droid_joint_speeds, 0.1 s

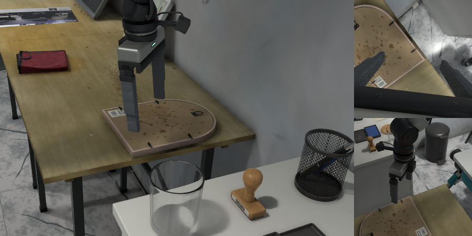R joints -11 66 -8 56 9 53 49, 706 88 844, 11 1 -99, -71 -70 -8, 128. Torso joints 215. Camera 378 -674 1293, 41 77 -49, 90 -43 7

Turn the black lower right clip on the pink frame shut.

[-0.01, -0.14, 0.00, 0.16, 0.00, -0.03, -0.01, 0.00, 0.000]
